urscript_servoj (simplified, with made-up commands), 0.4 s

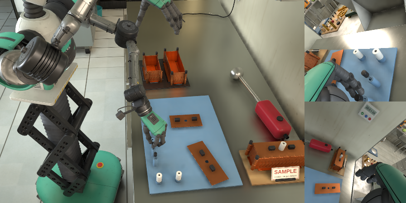R joints 123 34 -73 83 -96 103 -132, 480 -131 578, 0 0 -100, 100 0 0, 96, tips 15 -12 123, 21 106 124, 4 106 125, -13 107 122, -28 104 102. L joints 75 0 -96 74 44 -58 60, 483 -181 90, 0 0 -100, -88 48 0, 8, tips 15 -32 124, 24 -53 126, 7 -57 125, -10 -40 66, -21 -39 60. Torso joints 385. Base. Camera 596 -900 990, -12 72 -68, 98 18 1
right: servoj([2.1442, 0.5979, -1.2783, 1.4505, -1.6739, 1.8030, -2.3108])
right: rq_move(0)
right: set_thumb([0.015, -0.012, 0.123])
right: set_index([0.021, 0.106, 0.124])
right: set_middle([0.004, 0.106, 0.125])
right: set_ring([-0.013, 0.107, 0.122])
right: set_little([-0.028, 0.104, 0.102])
left: servoj([1.3093, -0.0065, -1.6687, 1.2918, 0.7741, -1.0096, 1.0412])
left: rq_move(233)
left: set_thumb([0.015, -0.032, 0.124])
left: set_index([0.024, -0.053, 0.126])
left: set_middle([0.007, -0.057, 0.125])
left: set_ring([-0.010, -0.040, 0.066])
left: set_little([-0.021, -0.039, 0.060])
set_torso([0.385])
set_base([0.000, 0.000, 0.0000])

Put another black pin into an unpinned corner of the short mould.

left: servoj([1.3529, 0.0059, -1.6405, 1.3308, 0.8139, -1.0527, 1.0292])
left: rq_move(255)
left: set_thumb([0.016, -0.043, 0.122])
left: set_index([0.022, -0.050, 0.124])
left: set_middle([0.006, -0.053, 0.123])
left: set_ring([-0.010, -0.040, 0.063])
left: set_little([-0.021, -0.039, 0.057])
set_base([0.000, 0.000, 0.0002])
